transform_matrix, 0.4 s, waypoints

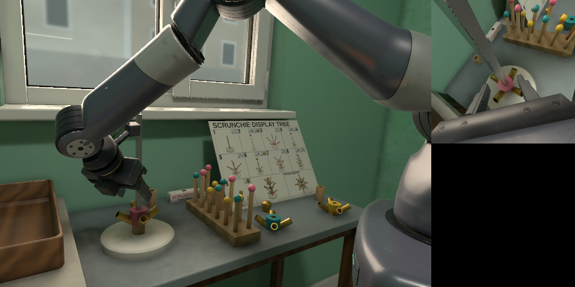R 629 43 126, 15 -69 -71, -98 -21 0, 58. Camera 178 499 357, 47 -87 -17, -87 -48 5
matrix: 0.153 -0.977 0.148 0.629 -0.689 -0.213 -0.692 0.043 0.708 0.004 -0.706 0.126; gripper: 0.058

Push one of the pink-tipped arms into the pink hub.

matrix: 0.153 -0.977 0.148 0.628 -0.692 -0.213 -0.690 0.041 0.706 0.003 -0.708 0.126
